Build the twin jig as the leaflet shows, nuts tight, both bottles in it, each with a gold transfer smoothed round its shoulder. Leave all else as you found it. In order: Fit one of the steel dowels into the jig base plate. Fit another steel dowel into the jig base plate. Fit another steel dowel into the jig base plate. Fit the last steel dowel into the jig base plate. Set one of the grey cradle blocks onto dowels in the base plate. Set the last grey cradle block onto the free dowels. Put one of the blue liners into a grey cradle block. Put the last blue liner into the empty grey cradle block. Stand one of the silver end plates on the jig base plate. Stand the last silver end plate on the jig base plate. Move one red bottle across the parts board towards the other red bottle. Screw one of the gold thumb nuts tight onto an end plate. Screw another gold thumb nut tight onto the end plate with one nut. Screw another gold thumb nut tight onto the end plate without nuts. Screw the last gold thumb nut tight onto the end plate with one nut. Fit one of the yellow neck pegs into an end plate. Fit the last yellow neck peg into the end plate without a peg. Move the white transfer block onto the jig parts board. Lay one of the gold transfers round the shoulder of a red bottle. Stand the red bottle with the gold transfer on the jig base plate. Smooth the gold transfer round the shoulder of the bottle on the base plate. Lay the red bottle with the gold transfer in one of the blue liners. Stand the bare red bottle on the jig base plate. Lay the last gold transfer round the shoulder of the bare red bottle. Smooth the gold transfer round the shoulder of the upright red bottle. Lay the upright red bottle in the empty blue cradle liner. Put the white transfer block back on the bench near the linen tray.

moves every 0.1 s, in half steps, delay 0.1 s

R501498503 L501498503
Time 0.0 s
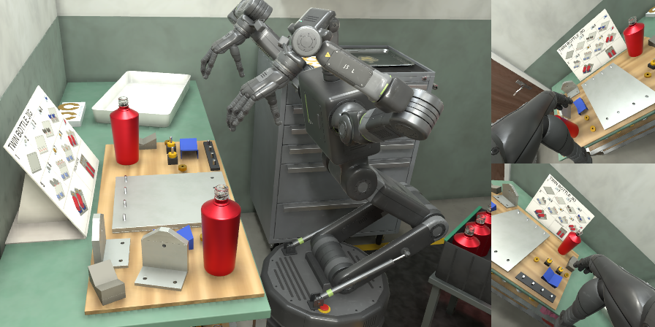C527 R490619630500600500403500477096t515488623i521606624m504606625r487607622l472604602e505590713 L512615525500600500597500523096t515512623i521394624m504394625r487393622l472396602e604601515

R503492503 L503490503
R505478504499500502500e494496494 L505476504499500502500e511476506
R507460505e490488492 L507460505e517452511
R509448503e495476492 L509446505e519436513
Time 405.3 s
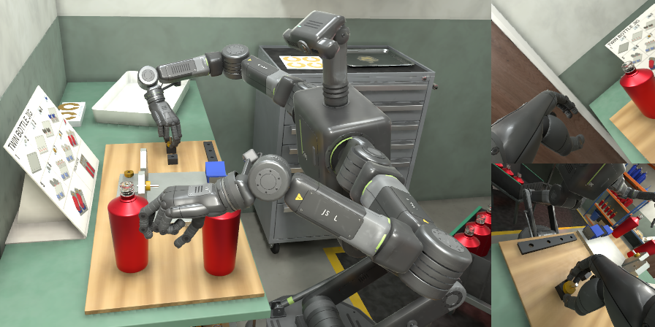C527 R447678627500600500565500424022t515528624i524565626m506564626r490540566l479539559e499618665 L471631430458591500591542502040t515481624i524425626m507426625r490460566l479461559e584627413

Rt500501499i500497499m500499499
Rt501510497i499493498m500495497r500500498l500500499
Rt501518495i498489497m499492496r500500497l500500497
Rt501518495r500500497
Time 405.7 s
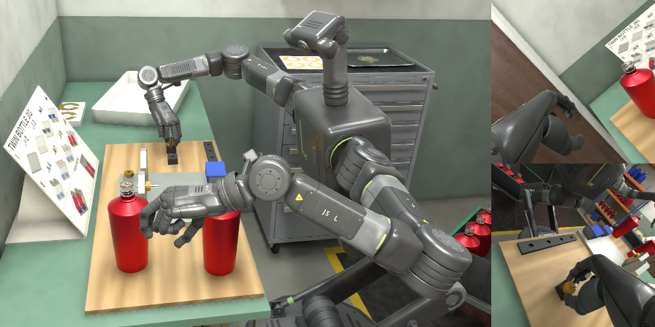C527 R447679627500600500565500424018t515529624i524563626m506562625r490540565l479539558e499618665 L471631430458591500591542502040t515481624i524425626m507426625r490460566l479461559e584627413

Rt502518495i498489497m500491497r500500497l501500497
Rt502518494r500500497
Ri498488496r500500497l501501498
Rt502519494m499491496r500500497l500500498
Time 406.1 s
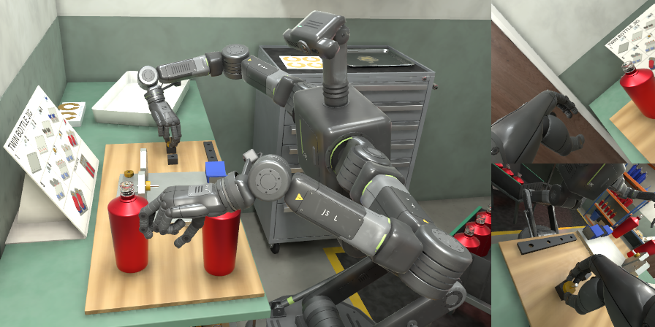C527 R447678627500600500565500424018t515530624i524563626m506562625r490540561l479540555e499618665 L471631430458591500591542502040t515481624i524425626m507426625r490460566l479461559e584627413

R502494501m499490496l500500498
R502478501t502520494i498488496r500501497l500500498
R503458499499500502500t502521493l500501498e506482502
R505454485498500512500i498487496e519480513
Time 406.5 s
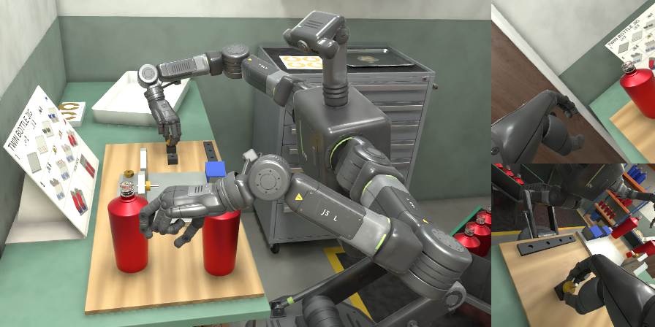C527 R447675627500600500565500424017t515530624i524563626m506562625r491540558l479540552e500616665 L471631430458591500591542502040t515481624i524425626m507426625r490460566l479461559e584627413

R510458467497500525500m500490495r499501499l500501499e534486523
R511466457497502533500t503522492l500501499e542496530
R513474452493502538500t503524491i497486495m500489495r500501499e542500530
R512478449492502540500r500502499e544508531
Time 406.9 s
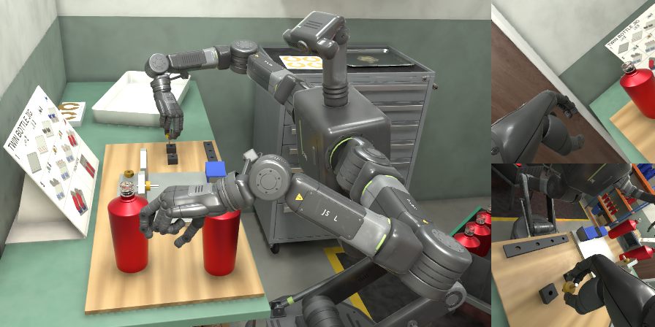C527 R448668619478597497563512423017t515530624i524562626m506562625r490541557l478542551e508615671 L471631430458591500591542502040t515481624i524425626m507426625r490460566l479461559e584627413

R512478449494502540500e541512528
R512480449495502538500e536514524
R512480449493500538500e530508517
R512480449493500538500
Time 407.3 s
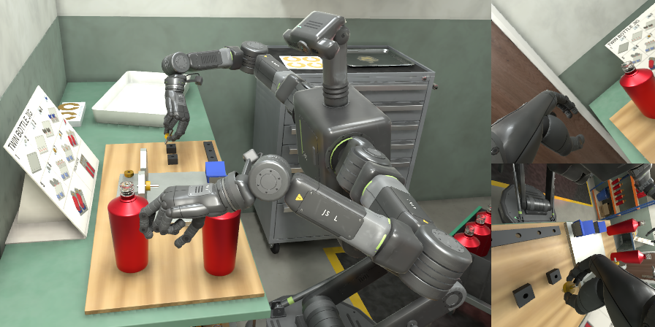C527 R449663607451587494556526422017t515530624i524563626m506562625r490543556l478542551e515617676 L471631430458591500591542502040t515481624i524425626m507426625r490460566l479461559e584627413

R512482449494502540500
R511486451494502540500
R512492449495500538500
R510502448493500538500
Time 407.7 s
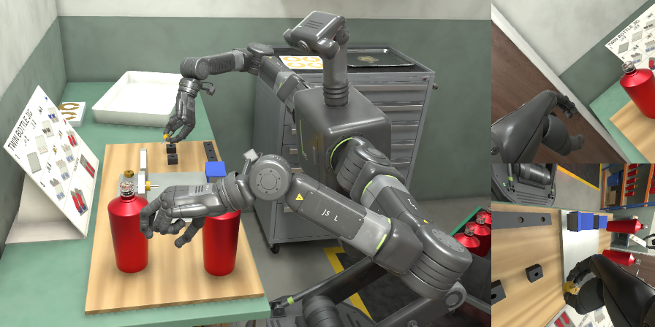C527 R451660596428569491546538420017t515530624i524563626m506562625r490543556l478542551e519619678 L471631430458591500591542502040t515481624i524425626m507426625r490460566l479461559e584627413

R510510450493502538500
R509514452495502538500
R510516450494500540500
R510514450495500538500
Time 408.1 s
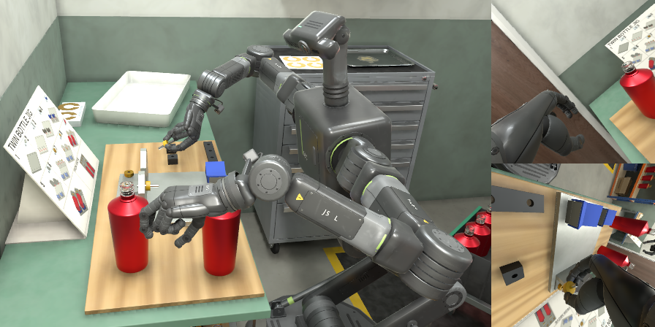C527 R452662585412546490533546417017t515530624i524563626m506562625r490543556l478542551e518621678 L471631430458591500591542502040t515481624i524425626m507426625r490460566l479461559e584627413

R510514450495500538500e467520486 Le501500498
R508514450495500538500e457532478
R504512459494500534500
R500504477495500519500
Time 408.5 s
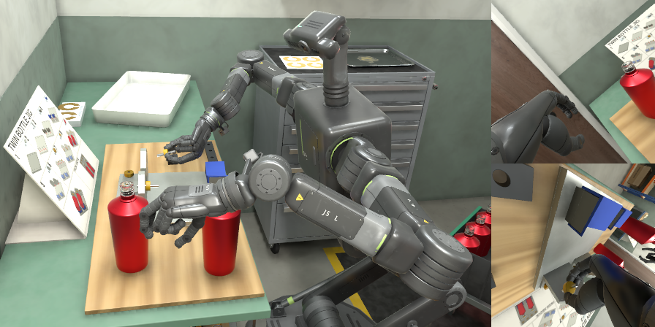C527 R453664575403521489521550416017t515530624i524563626m506562625r490543556l478542551e510626674 L471631430458591500591542502040t515481624i524425626m507426625r490460566l479461559e584627413

hold
hold
hold
hold
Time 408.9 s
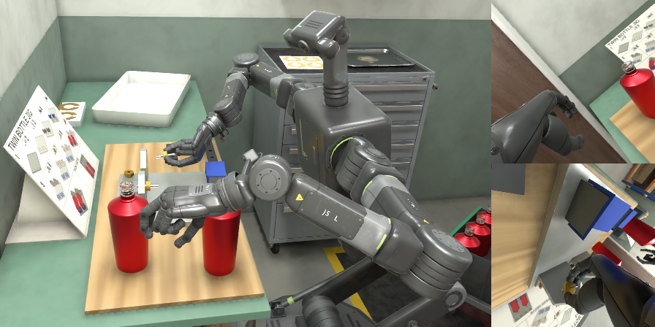C527 R453664574402518488519549415017t515530624i524563626m506562625r490543556l478542551e509627673 L471631430458591500591542502040t515481624i524425626m507426625r490460566l479461559e584627413

hold
R499498502
hold
R499498502
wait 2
R498502493499500508500
R498504482499502515500
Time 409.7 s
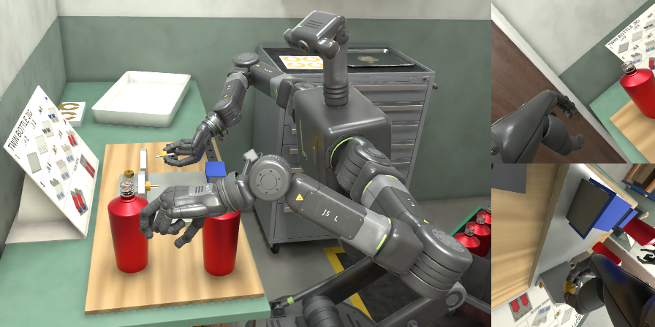C527 R452664574402516488518550415017t515530624i524563626m506562625r490543556l478542551e509627673 L471631430458591500591542502040t515481624i524425626m507426625r490460566l479461559e584627413

R498508471497502520500
R495508466496500524500
R492508474497500520500
R491504484499500515500
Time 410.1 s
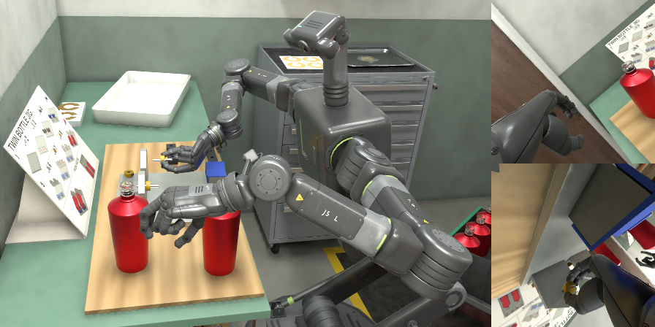C527 R451666567401501489510550414017t515530624i524563626m506562625r490543556l478542551e501633667 L471631430458591500591542502040t515481624i524425626m507426625r490460566l479461559e584627413

R495500492
R499498496
hold
hold
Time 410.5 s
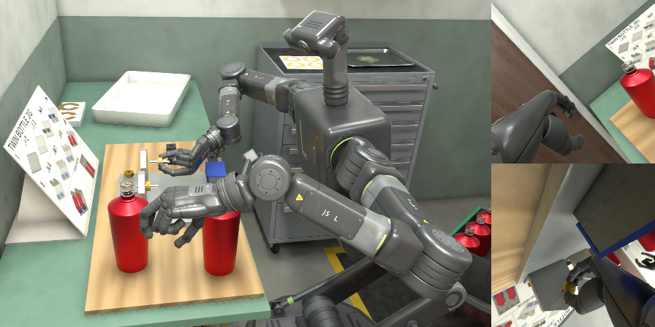C527 R450666566401498489509550414017t515530624i524563626m506562625r490543556l478542551e499634666 L471631430458591500591542502040t515481624i524425626m507426625r490460566l479461559e584627413

hold
hold
Ri497485494
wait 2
R491498501500498500500
R483496500500496500500
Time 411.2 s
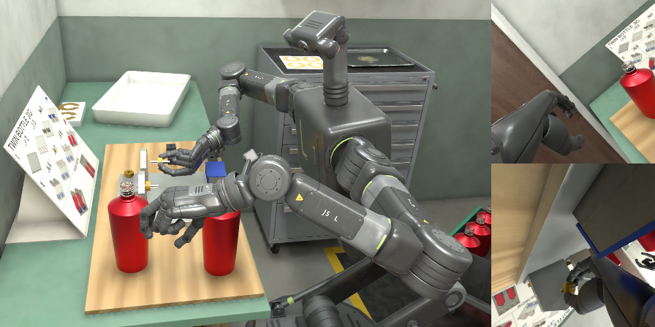C527 R450666566401499489509550414017t515530624i523563626m506562625r490543556l478542551e499634666 L471631430458591500591542502040t515481624i524425626m507426625r490460566l479461559e584627413

R482496502500496500500
R487498502
R491498501
hold
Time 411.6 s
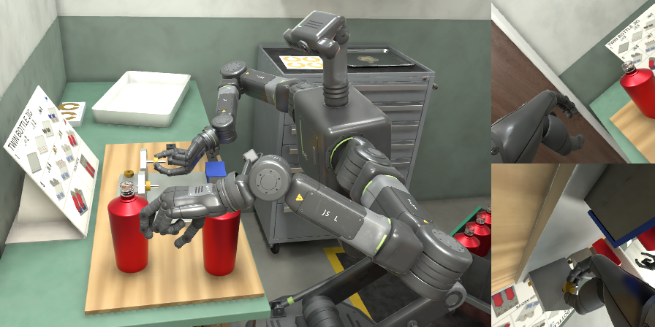C527 R446666565401499486511550414017t515530624i523563626m506562625r490543556l478542551e500633666 L471631430458591500591542502040t515481624i524425626m507426625r490460566l479461559e584627413

hold
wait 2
R493498502
R483498500
R477498498
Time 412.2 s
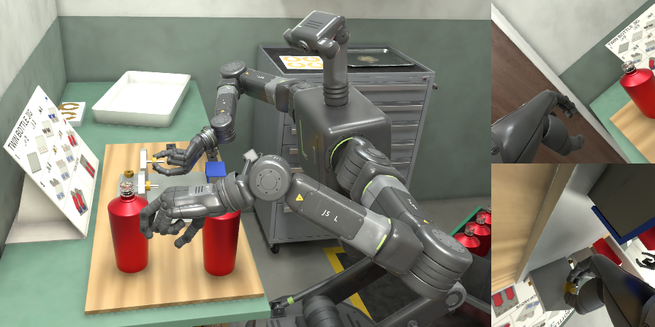C527 R445666565401499486511550414017t515530624i523563626m506562625r490543556l478542551e499633666 L471631430458591500591542502040t515481624i524425626m507426625r490460566l479461559e584627413

R479498499
R487498500
hold
hold
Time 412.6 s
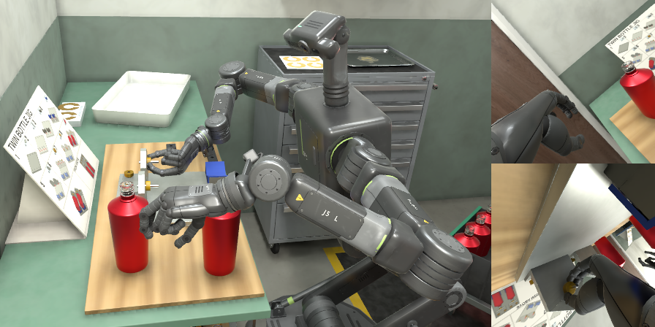C527 R442666565401499486511550414017t515530624i523562625m506561625r490543556l478542551e498633665 L471631430458591500591542502040t515481624i524425626m507426625r490460566l479461559e584627413

hold
Rt501513496i499493498m500495498
R497498501t500501500i500500501m500500501
R499498502t500499500i500501500m500501500
Rt500499500i500502500m500502500
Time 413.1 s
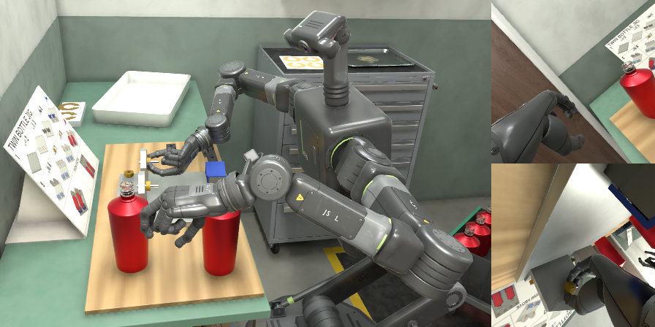C527 R442666565401499486511550414020t515528624i524563626m506562626r490543556l478542551e498633665 L471631430458591500591542502040t515481624i524425626m507426625r490460566l479461559e584627413

R499498502t500499499i500502499m500502499
R503496503t500498500i500503500m500503500
R516494504t500492500i500510500m500509500r500499502l500499503
R530492505t500491500i500511500m500511500r500498506
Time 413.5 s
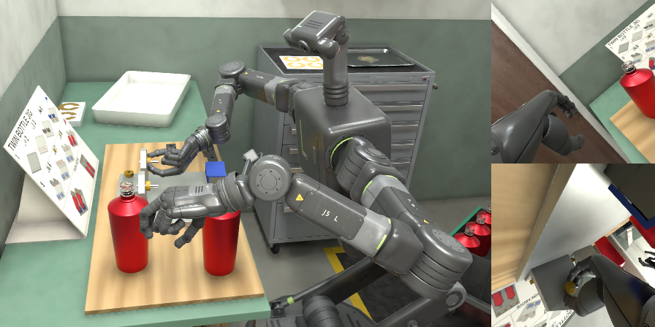C527 R442665565401499487511550414025t515526624i524566625m506565625r490543556l478542551e499633666 L471631430458591500591542502040t515481624i524425626m507426625r490460566l479461559e584627413

R534492506i500508500r500499505l500498506
R530492506i500503500r500499503e508494507
R518496504r500500502l500500503
Rr500500502l501500502
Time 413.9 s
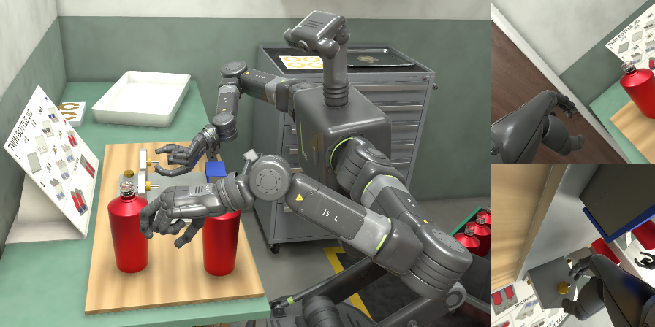C527 R449664566401498487511550414043t514518624i524576625m506575625r490541562l478539557e500632667 L471631430458591500591542502040t515481624i524425626m507426625r490460566l479461559e584627413

R502500501r500500502
Rr500500502
R501496503r500500502l500500501 L501496503
R502484501499500502500e509508503 L504484501e502490501
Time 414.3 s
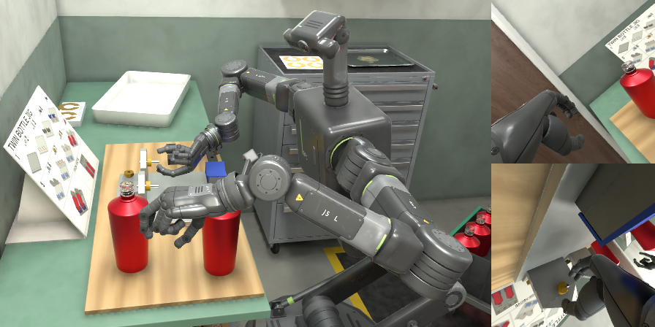C527 R449664566401499487511550414043t514518624i524576625m506576625r490541565l479539559e500632667 L471631430458591500591542502040t515481624i524425626m507426625r490460566l479461559e584627413

R504466501r500499501e519510507 L506464502499500502500e504474501
R503452503499500502500r500499501e525502507 L505448504e504460501
R503444503e524494504 L505442504e497456501
R501452503e521488501 L501452503e497462501
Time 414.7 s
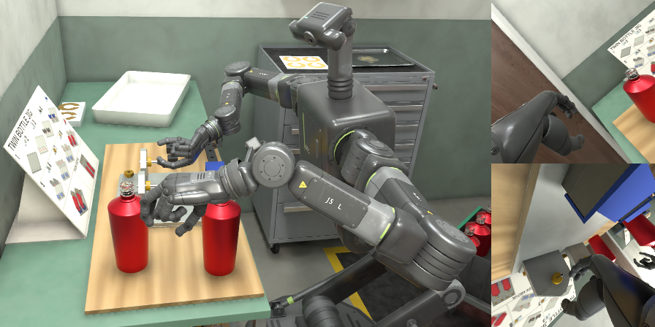C527 R449655566401497487510550414043t514518624i524576625m506576625r490540566l478539559e505633668 L472622430457590499590543502040t515481624i524425626m507426625r490460566l479461559e584620413

R499462502e517484500 L500462500e497466501
R498464499e516484497 L497466501e497468501
R500464500e516486497 L497464501e497466501
R499474502501500498500e518492496 L497476501e499470502
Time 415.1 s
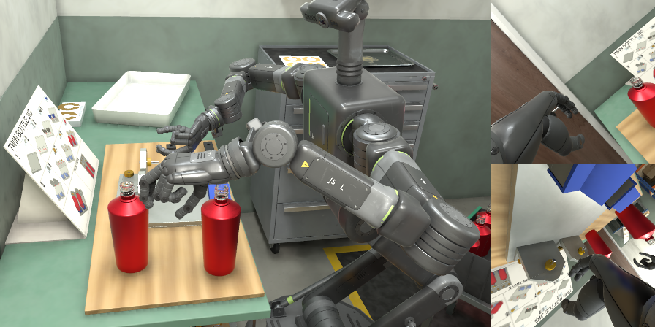C527 R449647566401497487510550414043t514518624i524576625m506576625r490540566l478539559e508629668 L472614430457590500590543502040t515481624i524425626m507426625r490460566l479461559e584612413

R499492502e515506499 L497490501501500498500
Re507510498
hold
hold
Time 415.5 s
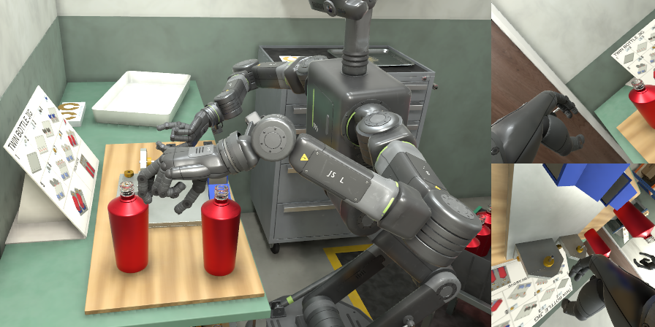C527 R449646566401498486511550414043t514518624i524576625m506576625r490540566l478539559e510630667 L471613430458591500591542502040t515481624i524425626m507426625r490460566l479461559e583611414

hold
hold
B499494504
B497485512
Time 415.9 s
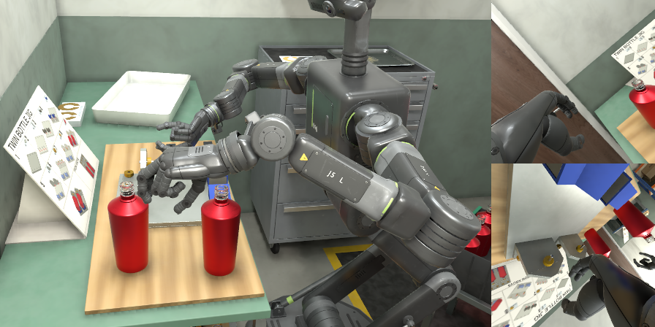C527 R449646565401498486511551414043t514518624i524576625m506576625r490540566l478539559e510630668 L472613430458591500591542502040t515481624i524425626m507426625r490460566l479461559e584611414

B495474521
B494464528
B493455535
B492448541
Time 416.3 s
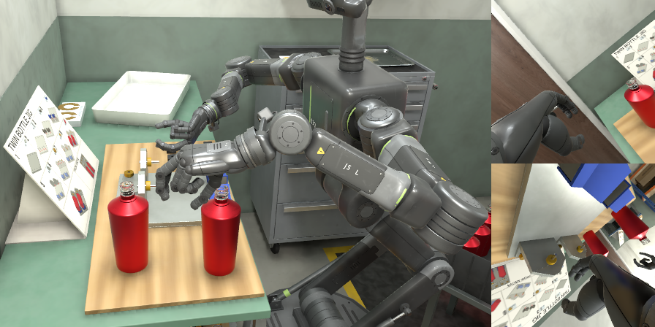C527 R448646571402498478518550415043t514518624i524576625m506576625r490540566l478539559e501630677 L481613437458591496590542509040t515481624i524425626m507426625r490460566l479461559e594611430

B492441546
L500500500 B492437549
B491435551
B491433553
